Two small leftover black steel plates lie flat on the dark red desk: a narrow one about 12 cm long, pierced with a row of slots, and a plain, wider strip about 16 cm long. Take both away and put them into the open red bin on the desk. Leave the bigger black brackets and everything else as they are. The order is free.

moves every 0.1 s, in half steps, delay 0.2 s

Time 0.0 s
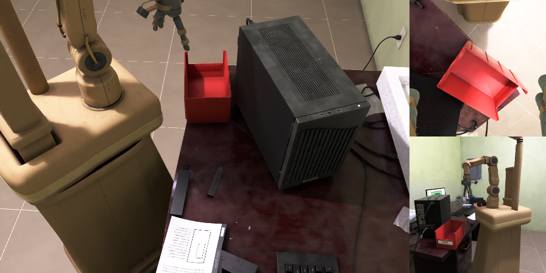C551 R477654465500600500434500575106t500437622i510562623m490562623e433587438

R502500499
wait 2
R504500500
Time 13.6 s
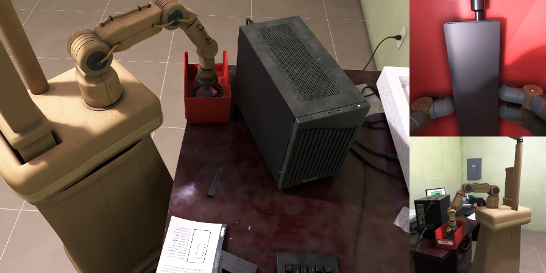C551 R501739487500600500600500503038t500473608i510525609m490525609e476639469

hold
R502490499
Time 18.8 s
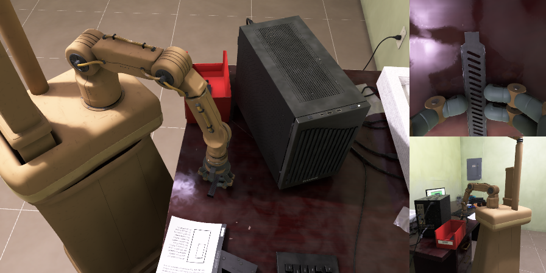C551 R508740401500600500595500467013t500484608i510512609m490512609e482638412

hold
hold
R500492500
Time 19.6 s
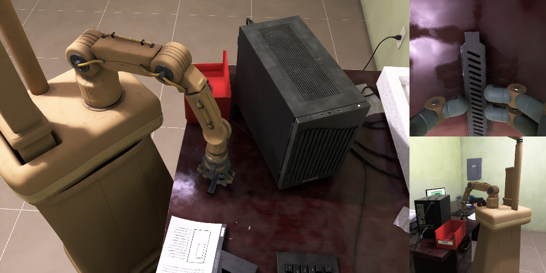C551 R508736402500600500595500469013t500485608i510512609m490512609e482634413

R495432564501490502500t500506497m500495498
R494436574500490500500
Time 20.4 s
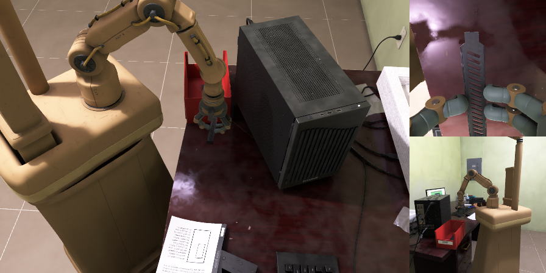C551 R505709430500600499599500484013t500485608i510512609m490511609e474609433

R493480599501490502500
R494486600501490502500
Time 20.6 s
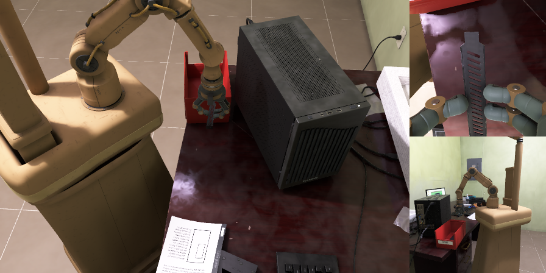C551 R505705441501600499599499488013t500485608i510512609m490511609e472606439

R495492602503492501500
R494498600503492501500
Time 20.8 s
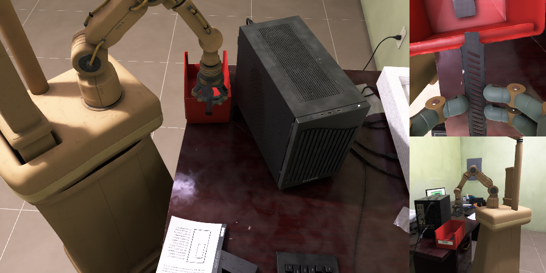C551 R504702452500600499600500492013t500485608i510512609m490511609e470605445

R495504595503490501500
R496508585503492501500
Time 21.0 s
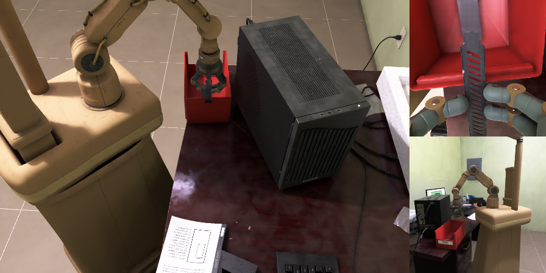C551 R503701466500600499600500496013t500485608i510512609m490511609e468606453

R498508569503494501500
R499508552503496501500
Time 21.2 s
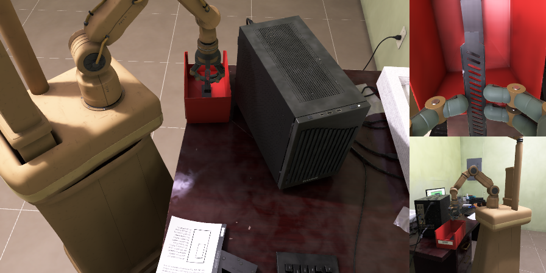C551 R502701473500600499600500500013t500485608i510512609m490511609e468607456

R499506529
hold
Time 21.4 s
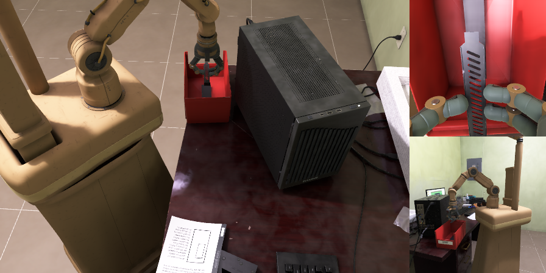C551 R501702481500600499600500502013t500485608i510512609m490511609e468610460

hold
hold
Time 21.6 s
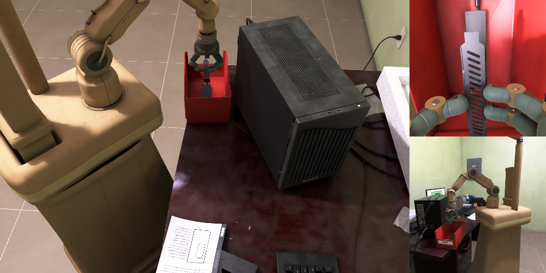C551 R501703485500600500600500503013t500485608i510512609m490511609e468611462

R502522499
R502548499
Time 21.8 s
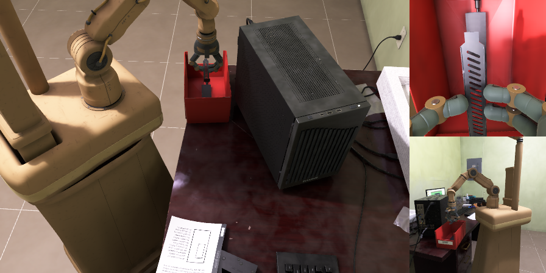C551 R501703485500600500600500503013t500485608i510512609m490511609e468611462

R503568498
R503580498
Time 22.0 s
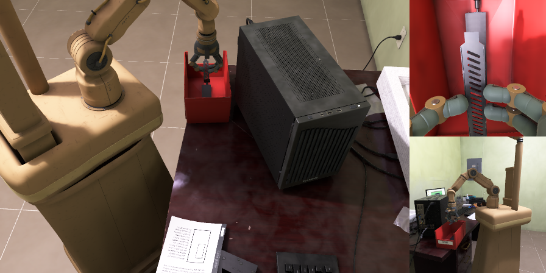C551 R501705485500600500600500503013t500485608i510512609m490511609e469612463

R502582499
R500576500
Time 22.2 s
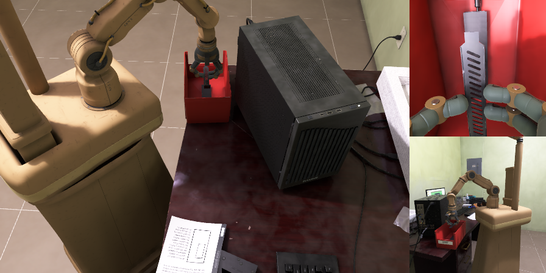C551 R501715485500600500600500502013t500485608i510512609m490511609e473620465

R500566500
R502554499
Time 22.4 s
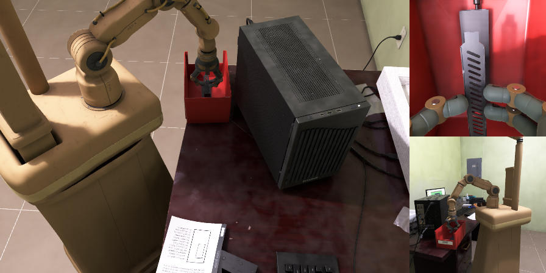C551 R501724485500600500600500502013t500485608i510512609m490511609e475627467

R502538499
R502524499t500505497i500496498m500496498
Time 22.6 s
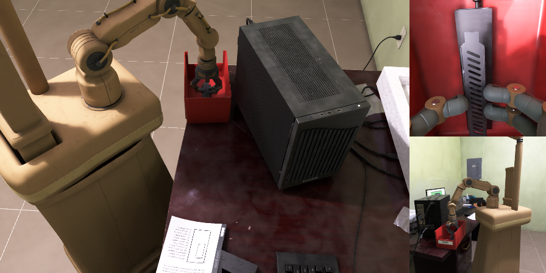C551 R501731485500600500600500502013t500485608i510512609m490511609e476632467

R502514499t500502499i500499499m500499499
Rt500499500i500501500m500501500
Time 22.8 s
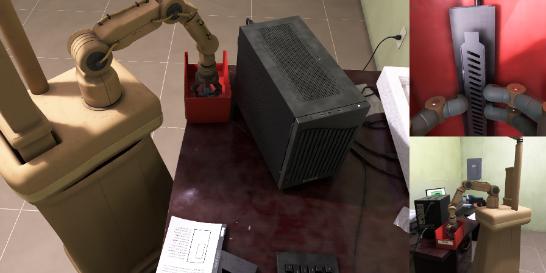C551 R501735485500600500600500502013t500485608i510512609m490511609e476635468

Rt500498500i500502500m500502500
R502498499t500497500i500502500m500502500
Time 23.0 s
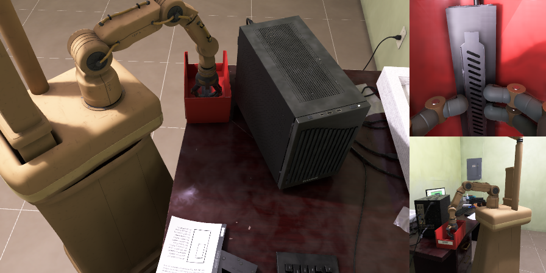C551 R501736485500600500600500502013t500485608i510512609m490511609e476635468

Rt500494500i500507500m500507500
Ri500507500m500507500
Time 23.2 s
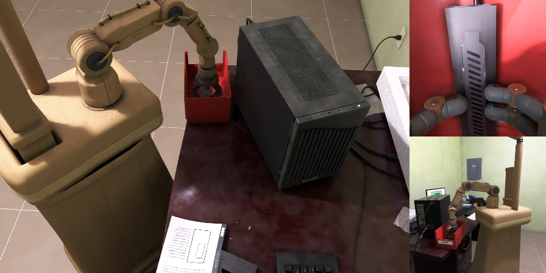C551 R501736485500600500600500502015t500483608i510513609m490513609e476635468

Rt500497500i500506500m500506500
hold
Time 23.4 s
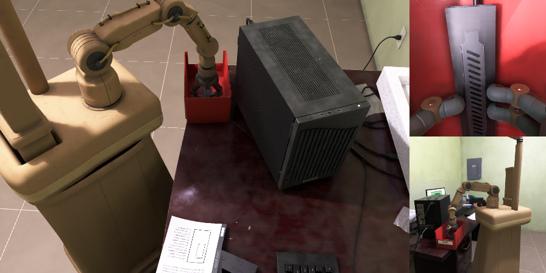C551 R501736485500600500600500502023t500480608i510517609m490517609e476635468

hold
R501484497
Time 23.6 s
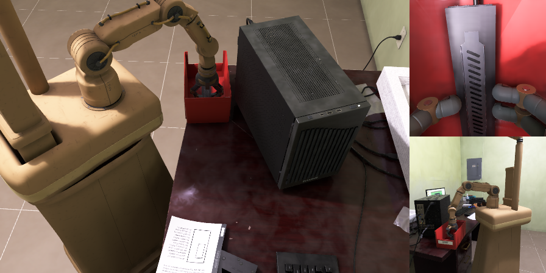C551 R501736485500600500600500502027t500479608i510519609m490519609e476635468

R501466497
R500444500
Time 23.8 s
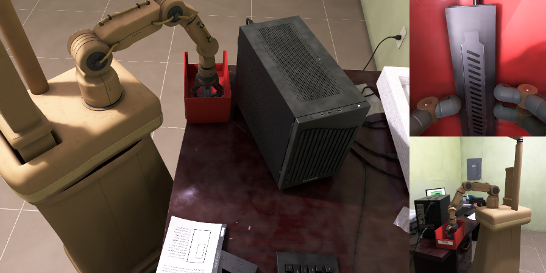C551 R501734485500600500600500502027t500479608i510520609m490520609e476634467

R500426500
R498412497
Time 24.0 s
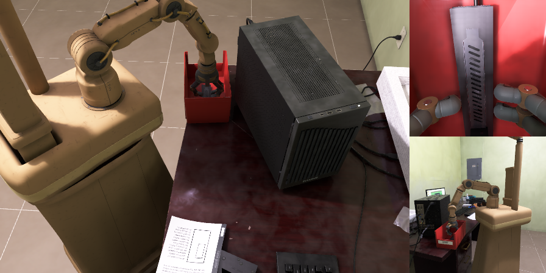C551 R501730485500600500600500502027t500479608i510520609m490520609e476632467

R494404494t500498500i500502500m500502500
R486402490t500493500i500508500m500508500
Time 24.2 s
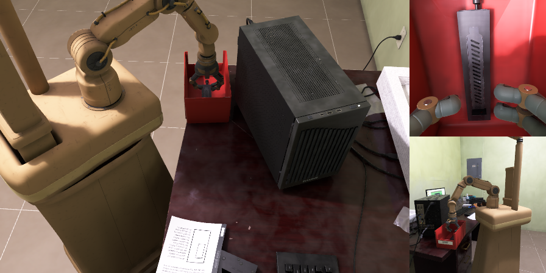C551 R501718485500600500600500502027t500479608i510520609m490520609e473621465

R480404482t500488503i500513503m500513503
R476406480t500486507i500517509m500517509
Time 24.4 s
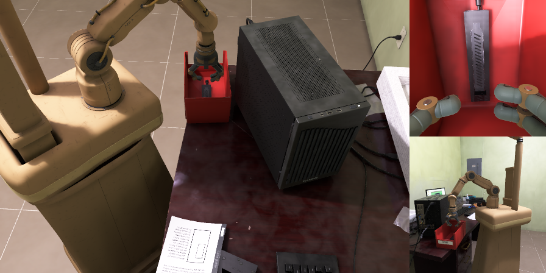C551 R500707484501600500600499502031t500477608i510522609m490522609e469612463

R474412481t500483513i500514512m500514512
R479426485t500481511i500514510m500514510
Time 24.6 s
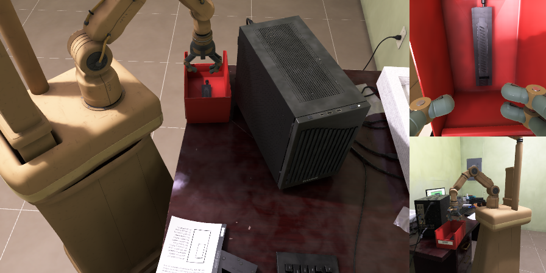C551 R498700482501600501600499503044t500471610i510529611m490529611e466608461

R485444488t500482507i500517506m500517506
R493470493t500483502i500520502m500520502
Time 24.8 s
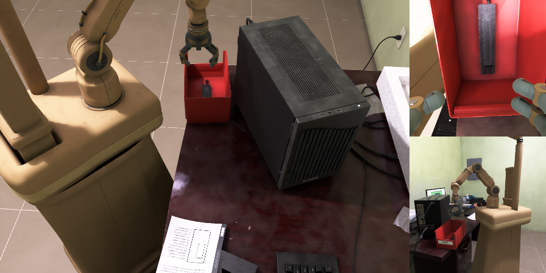C551 R495690480501600501600499502065t500460618i510539619m490539619e461602457

Rt500485500i500517500m500517500
hold
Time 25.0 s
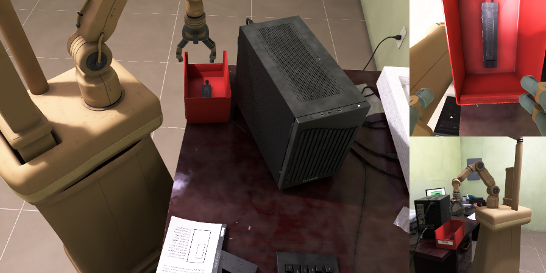C551 R493684479500600500600500502093t500446623i510553623m490553623e457598454

hold
Rt500499500
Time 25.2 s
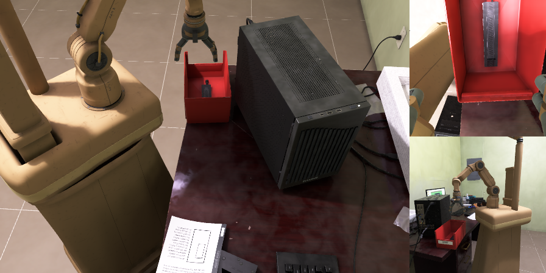C551 R493684479500600500600500502106t500437622i510562623m490562623e457598454

hold
hold
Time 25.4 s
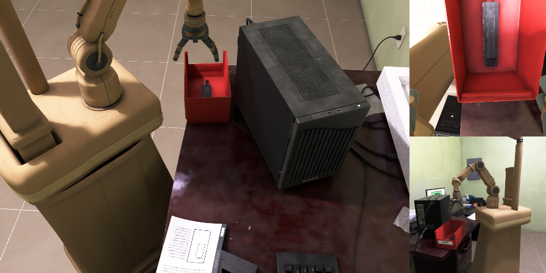C551 R493684479500600500600500503106t500436622i510563623m490563623e457598454

hold
hold
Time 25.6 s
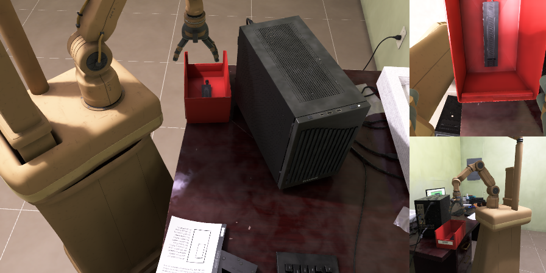C551 R493684479500600500600500502106t500436622i510563623m490563623e457598454

hold
hold
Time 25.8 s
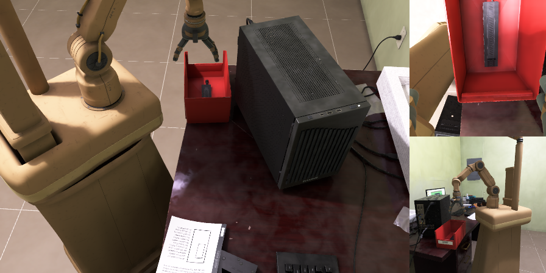C551 R493684479500600500600500502106t500436622i510563623m490563623e457598454

hold
hold
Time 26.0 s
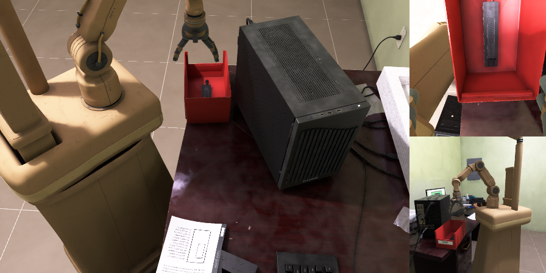C551 R493684479500600500600500502106t500436622i510563623m490563623e457598454

done
